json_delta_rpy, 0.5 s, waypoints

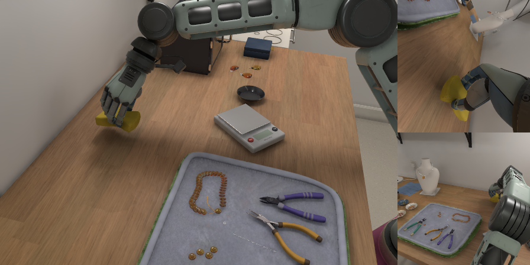R 748 518 61, 24 19 -95, -62 78 -1, 34, tips 13 12 105, 18 58 106, 3 58 106, -11 49 102, -23 52 92. Camera 97 733 547, 66 -43 -62, -51 -86 5

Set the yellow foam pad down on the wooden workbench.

{"arm": {"position": {"x": 100.9, "y": -20.5, "z": -12.0}, "rotation": {"roll": -0.1, "pitch": 0.3, "yaw": -7.8}, "grip": 0.24, "thumb": {"thumb_x": 0.4, "thumb_y": 6.9, "thumb_z": -0.9}, "index": {"index_x": -0.1, "index_y": -3.3, "index_z": -0.6}, "middle": {"middle_x": 0.1, "middle_y": -1.9, "middle_z": -0.4}, "ring": {"ring_x": 0.0, "ring_y": 0.8, "ring_z": 0.1}, "little": {"little_x": 0.1, "little_y": 0.0, "little_z": 0.0}}}
